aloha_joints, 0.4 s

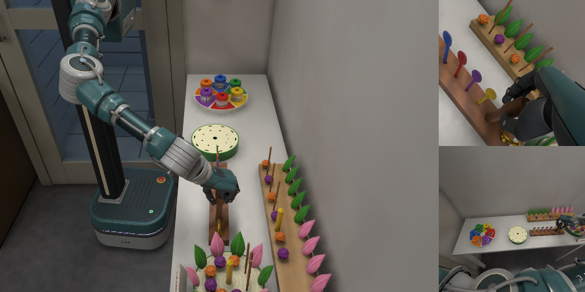R joints 63 76 -82 53 132 -53 -69, 505 -581 109, -1 0 -100, 89 46 -1, 18, tips 15 30 124, 25 61 125, 7 64 125, -10 41 57, -22 41 52. Torso joints 747. Base. Camera 560 -1229 841, -7 76 -64, 99 10 2
[1.105, 1.333, -1.429, 0.928, 2.297, -0.928, -1.207, 0.18, 0.015, 0.030, 0.124, 0.025, 0.061, 0.125, 0.007, 0.064, 0.125, -0.010, 0.041, 0.057, -0.022, 0.041, 0.052, 0.747, 0.000, 0.000, 0.000]

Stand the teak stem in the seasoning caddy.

[1.173, 1.374, -1.405, 0.983, 2.215, -0.983, -1.124, 0.03, 0.017, 0.050, 0.118, 0.023, 0.051, 0.122, 0.006, 0.055, 0.121, -0.011, 0.042, 0.057, -0.021, 0.041, 0.051, 0.747, 0.000, 0.000, 0.000]
